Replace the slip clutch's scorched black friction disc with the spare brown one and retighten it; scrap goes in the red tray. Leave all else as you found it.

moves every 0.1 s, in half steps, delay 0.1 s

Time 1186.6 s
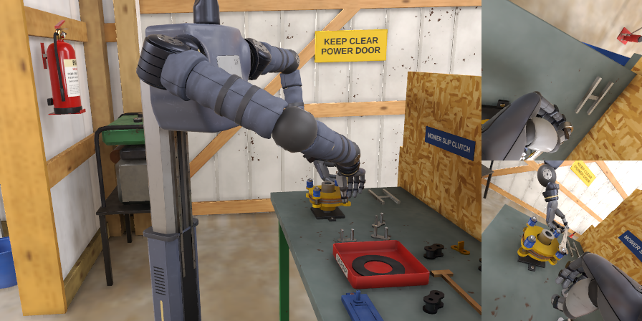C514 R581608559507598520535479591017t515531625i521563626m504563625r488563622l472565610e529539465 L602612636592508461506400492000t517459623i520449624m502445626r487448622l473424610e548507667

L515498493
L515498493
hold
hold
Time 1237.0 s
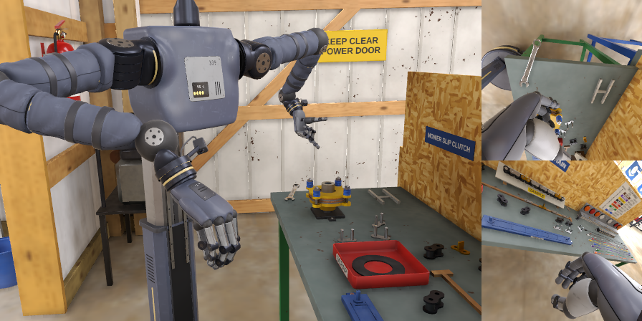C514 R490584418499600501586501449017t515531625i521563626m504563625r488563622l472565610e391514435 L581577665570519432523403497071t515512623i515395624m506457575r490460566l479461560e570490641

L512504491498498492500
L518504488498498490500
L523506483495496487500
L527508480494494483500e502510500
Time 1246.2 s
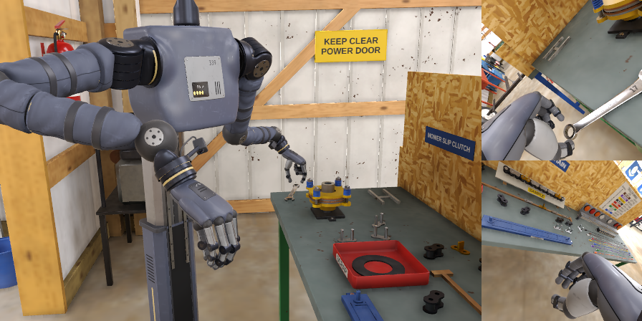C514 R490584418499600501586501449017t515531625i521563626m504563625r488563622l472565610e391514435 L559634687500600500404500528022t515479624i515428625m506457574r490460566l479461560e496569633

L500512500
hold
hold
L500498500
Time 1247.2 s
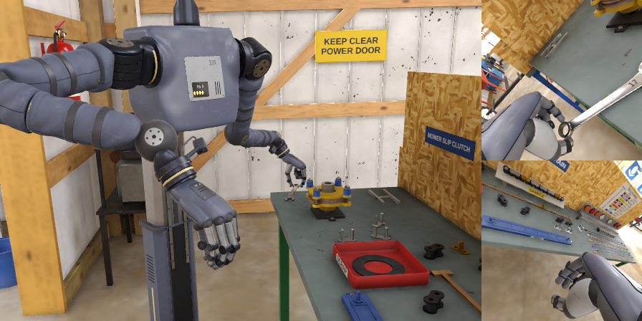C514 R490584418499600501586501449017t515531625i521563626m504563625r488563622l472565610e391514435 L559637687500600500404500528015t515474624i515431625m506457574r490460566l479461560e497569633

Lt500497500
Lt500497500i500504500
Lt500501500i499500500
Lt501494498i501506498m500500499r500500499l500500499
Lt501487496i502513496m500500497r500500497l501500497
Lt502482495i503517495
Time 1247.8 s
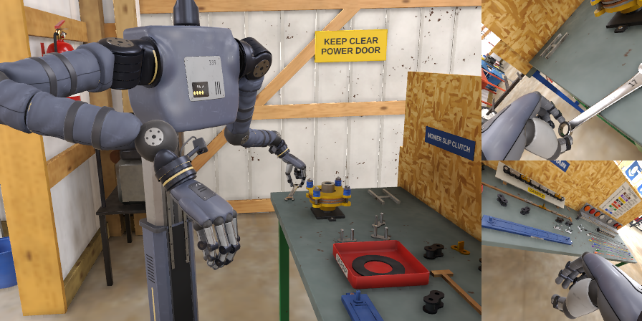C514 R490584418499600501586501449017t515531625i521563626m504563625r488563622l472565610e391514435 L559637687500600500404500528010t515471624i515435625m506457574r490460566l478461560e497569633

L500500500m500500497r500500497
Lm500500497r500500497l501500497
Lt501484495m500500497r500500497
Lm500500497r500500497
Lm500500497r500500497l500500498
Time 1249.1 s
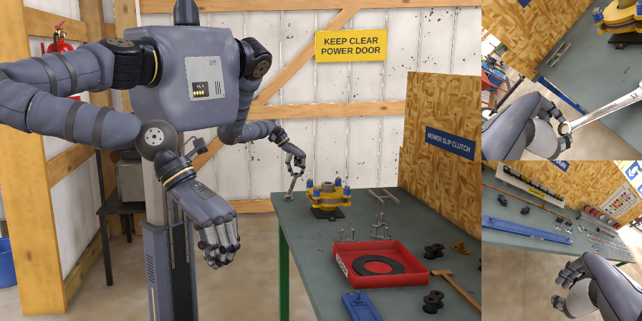C514 R490584418499600501586501449017t515531625i521563626m504563625r488563622l472565610e391514435 L559622684500600501404500528009t515469624i516435625m506456564r490459557l479460552e490568631

L485412446
L483418436
L479426427e460502465
L477436417e482522444
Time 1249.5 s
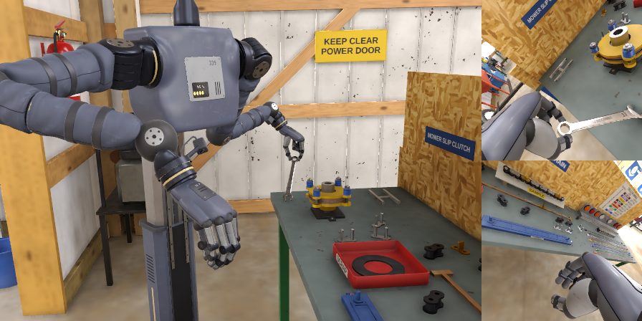C514 R490584418499600501586501449017t515531625i521563626m504563625r488563622l472565610e391514435 L556604675500600501404500528009t515469624i516435625m506455563r490457556l478459551e480568627

L478442415e510540430
L482436424e532544440
L485424440e552538465
L491410467e539512512
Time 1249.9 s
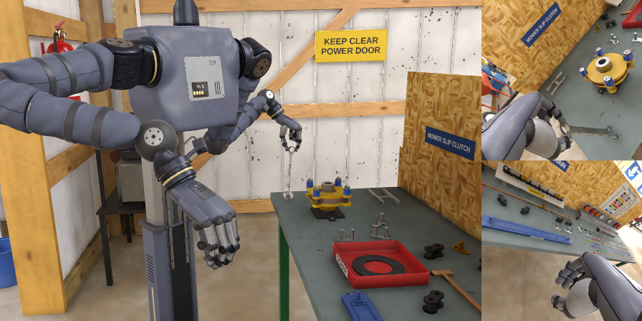C514 R489585418499600501586501449017t515531625i521563626m504563625r488563622l472565610e391514435 L550588655500600501404500527009t515469624i516435625m506455563r490457556l478459551e480574614

L498398488e501474561
L503394495498500500500e493458583
L510396490e514462579
L533412471e541472569
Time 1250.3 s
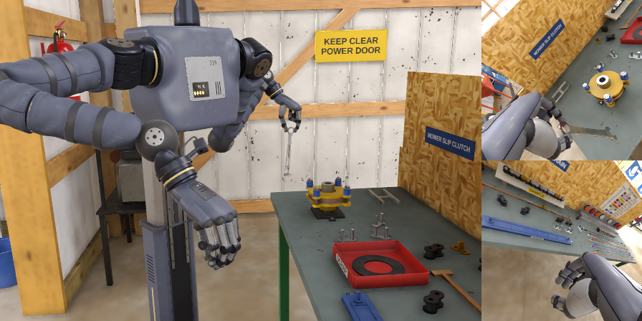C514 R490584418499600501586501449017t515531625i521563626m504563625r488563622l472565610e391514435 L549567650500600501404500527009t515469624i516435625m506455563r490457556l478459551e483572623

L558432453498498500500e557480558
L576462441e564490542
L583484438500498500500e565496527
L585496437500496500500e567500519
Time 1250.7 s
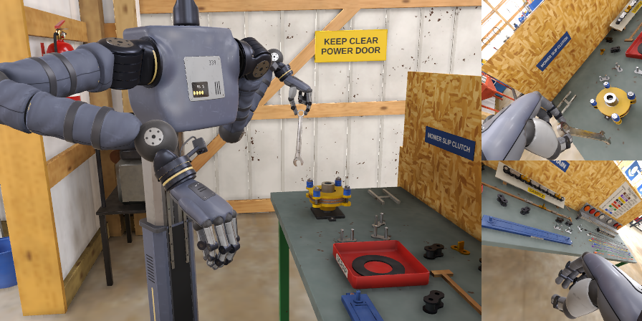C514 R490585418499600501586501449017t515531625i521563626m504563625r488563622l472565610e391514435 L560552641500600500404500527009t515469624i516435625m506455563r490457556l478459551e494567635

L585498435
L585498435500498498500
L585498435500496498500
L587498435
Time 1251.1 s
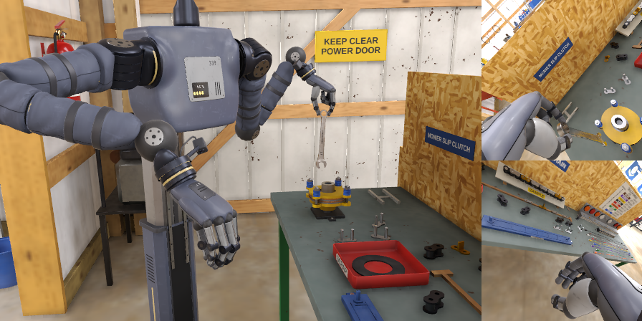C514 R489584418499600501586501449017t515531625i521563626m504563625r488563622l472565610e391514435 L578552627499600501403499525009t515469624i516435625m506455563r490457556l478459551e509566640

L587500435
L587500437500496498500
L585498437
L585498435498498498500
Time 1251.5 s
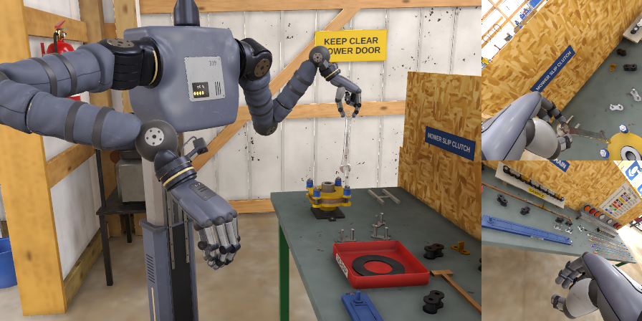C514 R490584418499600501586501449017t515531625i521563626m504563625r488563622l472565610e391514435 L595552614499600501403499523009t515469624i516435625m506455563r490457556l478459551e526562642

L587498435498496498500
L587500437
L587500437500498498500
L587498435500498498500
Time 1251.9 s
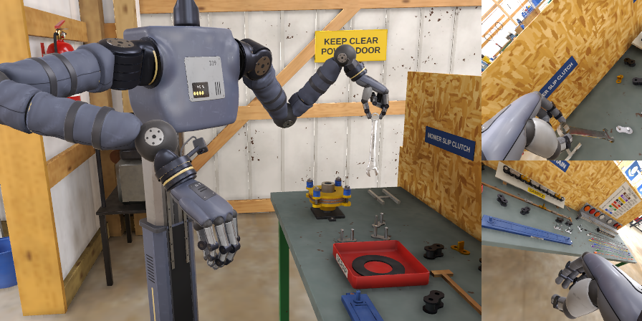C514 R490584418499600501586501449017t515531625i521563626m504563625r488563622l472565610e391514435 L616552598499600500402499520009t515469624i516435625m506455563r490457556l478459551e544554641

L587498435500496498500
L587500435
L585502435498498498500
L581518440498498498500
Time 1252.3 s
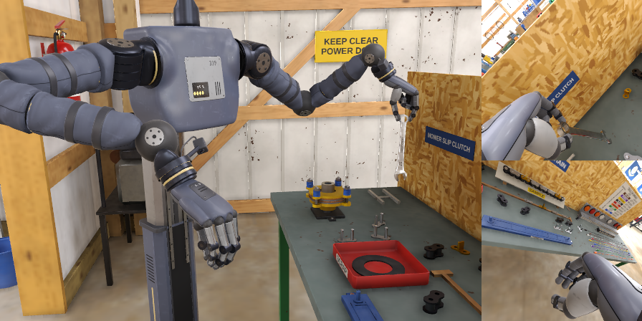C514 R490584418499600501586501449017t515531625i521563626m504563625r488563622l472565610e391514435 L634552584499600501402499518009t515469624i516435625m506455563r490457556l478459551e561543638

L575540448
L553568462498498498500
L530590477t503484495i502517494l500499500
L512604489
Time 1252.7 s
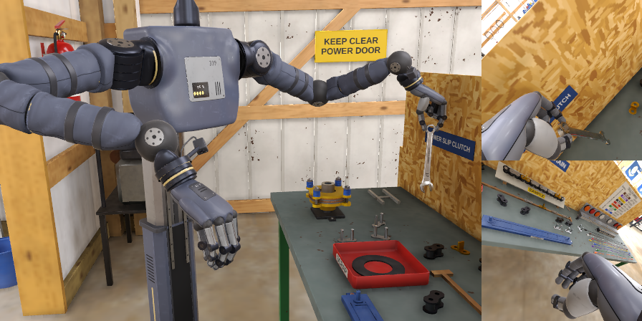C514 R490585418499600501586501449017t515531625i521563626m504563625r488563622l472565610e391514435 L650561573499600501401499517009t515469624i516435625m506455563r490457556l478459551e571536631

L504604501
L502592518500498498500
L503576536
L508562558
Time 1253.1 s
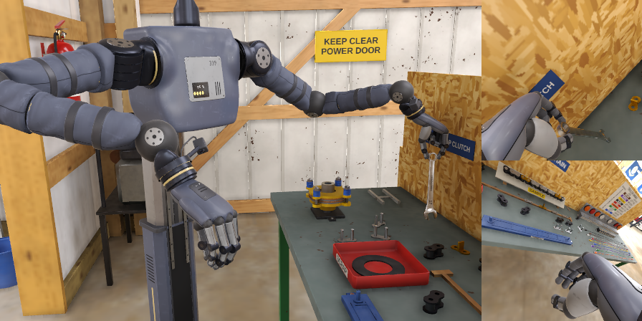C514 R490584418499600501586501449017t515531625i521563626m504563625r488563622l472565610e391514435 L651580572499600500401499516010t517470624i516436625m506455563r490457556l478458551e567545629

L512554575
L513556583
L509574584
L512584577
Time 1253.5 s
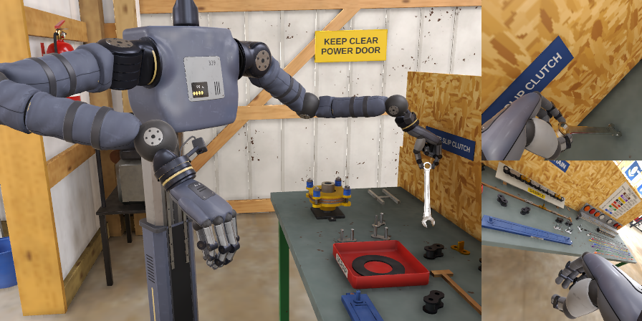C514 R489584418499600501586501449017t515531625i521563626m504563625r488563622l472565610e391514435 L654594588500600500401500516009t516470624i516436625m506455563r490457556l478458551e562546634

L514582569
L510586557
L506588548
L503586536
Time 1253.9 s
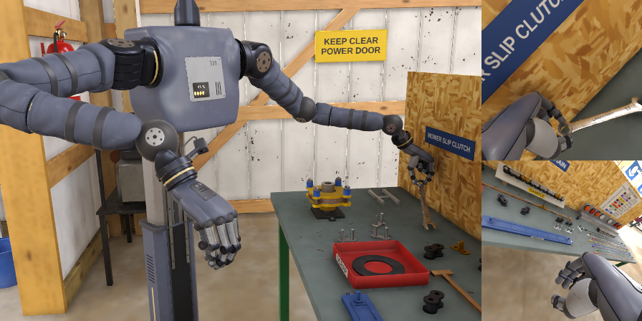C514 R490584418499600501586501449017t515531625i521563626m504563625r488563622l472565610e391514435 L657613603499600500401499516010t517470624i516436625m506455563r490457556l478458551e559550634

L503582526
L503564516
L504546507t500484495i502516495
L501532504
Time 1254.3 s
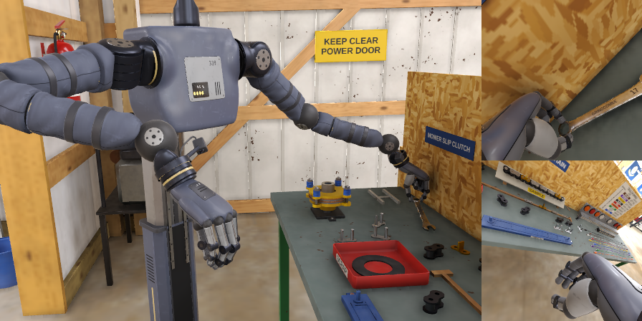C514 R490584418499600501586501449017t515531625i521563626m504563625r488563622l472565610e391514435 L657630610499600500401499516010t517470624i516436625m506455563r490457556l478458551e560555627

L498526502
L500514500
hold
L500500500
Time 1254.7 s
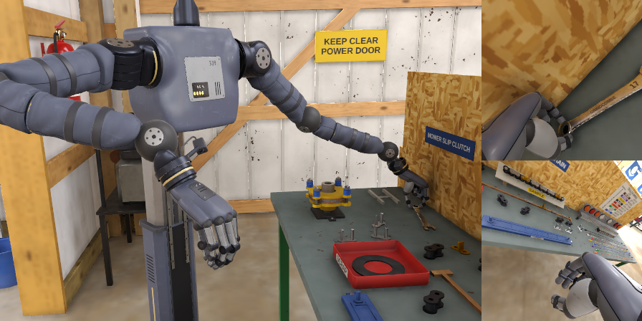C514 R490584418499600501586501449017t515531625i521563626m504563625r488563622l472565610e391514435 L658636610500600500401500516010t516470624i515436625m506455563r490457556l478458551e561557623

hold
Lt501488496i502512496
Lt500496499i500504499
L500498500t500501500i500499500
Lt500502500i500498500
L500496500t500503500i500497500
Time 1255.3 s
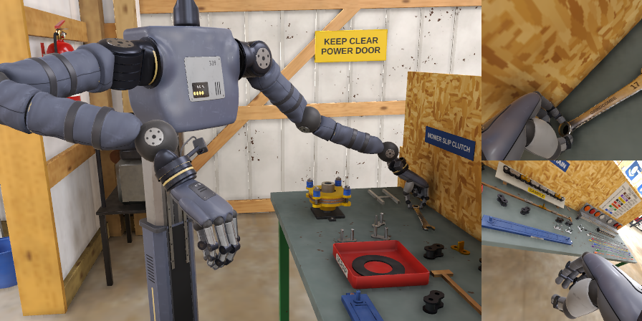C514 R490584418499600501586501449017t515531625i521563626m504563625r488563622l472565610e391514435 L657636610500600500401500516011t516471624i515435625m506455563r490457556l478458551e561557623

L500488500t500504500i500496500
L500478500t500507500i500493500m500501505r500501502l501502502
L500464500i500495500m500502507r500502506l500501503
L500452502m500502507r500501504l501502506
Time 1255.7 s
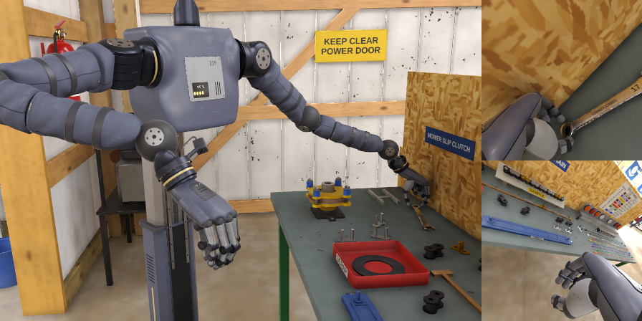C514 R490584418499600501586501449017t515531625i521563626m504563625r488563622l472565610e391514435 L658634610500600500401500516018t516476624i515430625m506455564r490457556l478459551e560556625

L498448502m500500506r500501503l500501504
L498454500t500501500i500499500m500500505r500500502
L500472500l500500502
Lm500500502r500500502
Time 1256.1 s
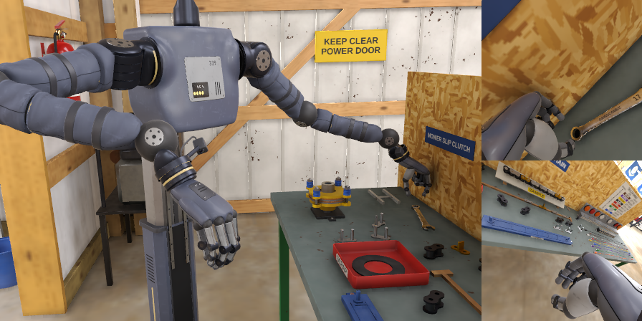C514 R490584418499600501586501449017t515531625i521563626m504563625r488563622l472565610e391514435 L657623610500600500401500516023t516479624i515427625m506457572r490459561l478461556e559553631

Lr500500502
Lr500500502l501500502
Lr500500502
hold
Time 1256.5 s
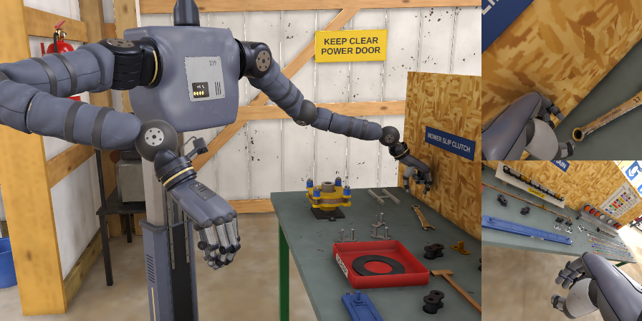C514 R490584418499600501586501449017t515531625i521563626m504563625r488563622l472565610e391514435 L658622610500600500401500516023t516480624i515426625m506457574r490459564l479461559e559552632

L496490503t500509500i500492500r500501501
L493470508r500501501
L488448513e490468539
L483432516
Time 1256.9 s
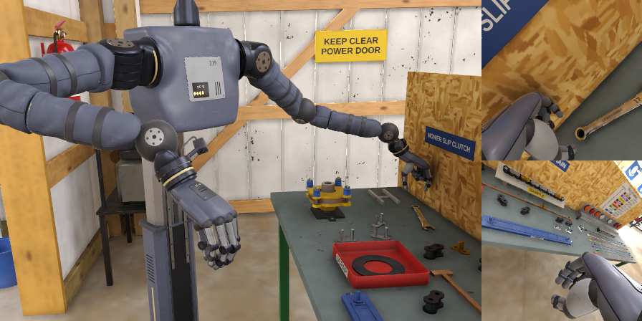C514 R490584418499600501586501449017t515531625i521563626m504563625r488563622l472565610e391514435 L657618611500600500401500515034t516487624i515419625m506457574r490460566l479461560e558551634

L480420521
L478416521
L480418521
L482420520
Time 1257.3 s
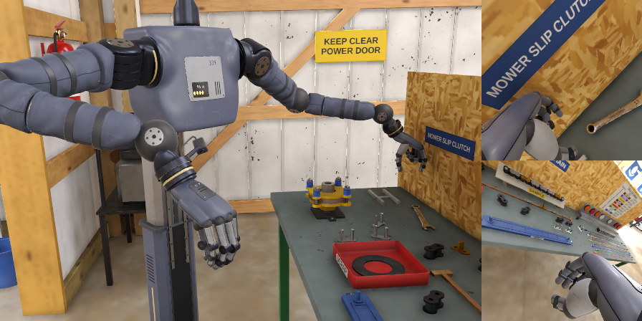C514 R490584418499600501586501449017t515531625i521563626m504563625r488563622l472565610e391514435 L652600616500600500401500515036t516489624i515418625m506457574r490460566l479461560e554542644

L483432516
L486448513
L492468510
L497486505
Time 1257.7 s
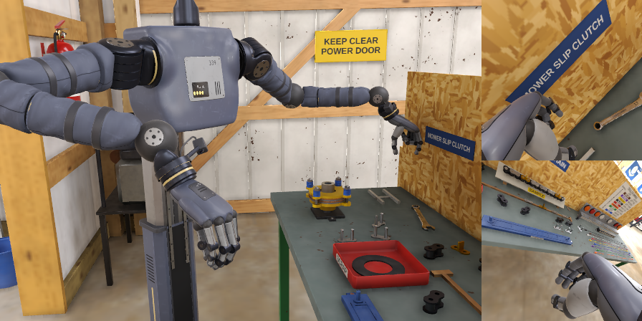C514 R490584418499600501586501449017t515531625i521563626m504563625r488563622l472565610e391514435 L649587619500600500401500516036t516489624i515418625m506457574r490460566l479461560e550538649

hold
hold
hold
hold
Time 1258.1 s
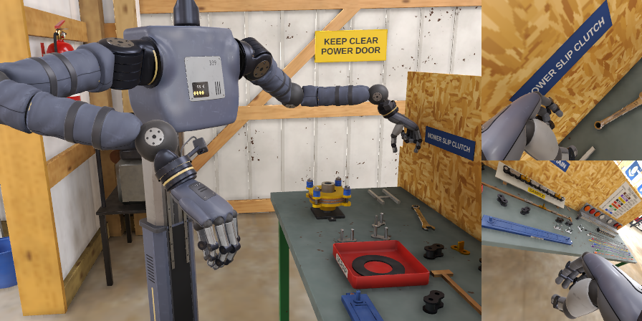C514 R490584418499600501586501449017t515531625i521563626m504563625r488563622l472565610e391514435 L649586619500600500401500516036t516489624i515418625m506457574r490460566l479461560e549538650

hold
hold
hold
hold
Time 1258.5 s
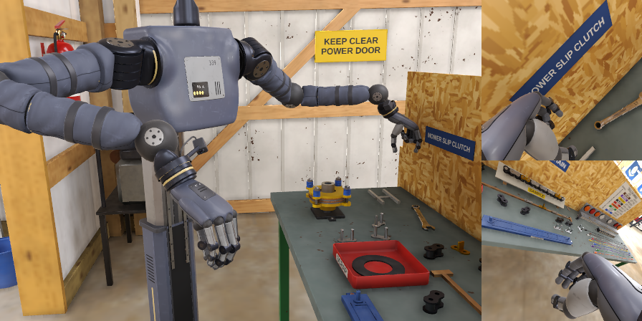C514 R490584418499600501586501449017t515531625i521563626m504563625r488563622l472565610e391514435 L649586619500600500401500516036t516489624i515418625m506457574r490460566l479461560e549538650

hold
hold
hold
hold
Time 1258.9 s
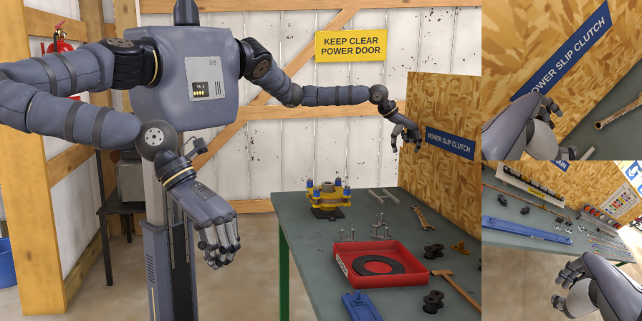C514 R490584418499600501586501449017t515531625i521563626m504563625r488563622l472565610e391514435 L649586619500600500401500516036t516489624i515418625m506457574r490460566l479461560e549538650

done
